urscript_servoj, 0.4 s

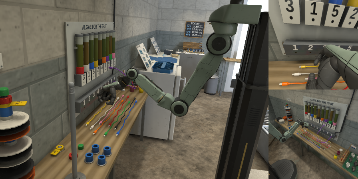R joints 6 16 108 11 -82 30, 687 22 889, 16 44 -88, 92 -39 -3, 18, tips 22 31 129, 23 82 131, 8 52 89, -14 49 80. Torso joints 593. Camera 252 1183 1400, 20 -93 -31, -97 -23 5
servoj([0.1052, 0.2811, 1.8850, 0.1928, -1.4271, 0.5151])
rq_move(216)
set_thumb([0.022, 0.031, 0.129])
set_index([0.023, 0.082, 0.131])
set_middle([0.008, 0.052, 0.089])
set_ring([-0.014, 0.049, 0.080])
set_torso([0.593])

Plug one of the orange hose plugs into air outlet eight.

servoj([0.0216, 0.2627, 1.7417, 0.3456, -1.3121, 0.3466])
rq_move(215)
set_thumb([0.022, 0.031, 0.128])
set_index([0.023, 0.082, 0.130])
set_middle([0.008, 0.052, 0.090])
